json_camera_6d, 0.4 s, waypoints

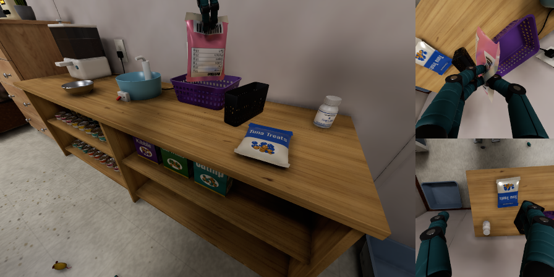R 264 -194 187, 0 83 56, -86 -29 42, 126, tips 0 -75 146, 12 74 147, -12 74 147. L 0 -314 431, 14 62 77, -30 -72 63, 0, tips 0 6 146, 12 -7 149, -12 -4 148. Camera 275, 0 -83 -56
{"right": {"position": [0.264, -0.194, 0.187], "rotation": [-0.509, 0.484, -0.712, -0.861, -0.285, 0.421], "gripper": 0.126, "thumb": [0.000, -0.075, 0.146], "index": [0.012, 0.074, 0.147], "middle": [-0.012, 0.074, 0.147]}, "left": {"position": [0.000, -0.314, 0.431], "rotation": [-0.942, 0.323, -0.088, -0.305, -0.718, 0.626], "gripper": 0.000, "thumb": [0.000, 0.006, 0.146], "index": [0.012, -0.007, 0.149], "middle": [-0.012, -0.004, 0.148]}}

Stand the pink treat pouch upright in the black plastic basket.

{"right": {"position": [0.264, -0.195, 0.187], "rotation": [-0.508, 0.485, -0.712, -0.861, -0.286, 0.420], "gripper": 0.126, "thumb": [0.000, -0.075, 0.146], "index": [0.012, 0.074, 0.147], "middle": [-0.012, 0.074, 0.147]}, "left": {"position": [0.142, -0.332, 0.442], "rotation": [-0.737, 0.522, -0.430, -0.675, -0.531, 0.512], "gripper": 0.000, "thumb": [0.000, -0.007, 0.141], "index": [0.012, 0.007, 0.143], "middle": [-0.012, 0.006, 0.143]}}
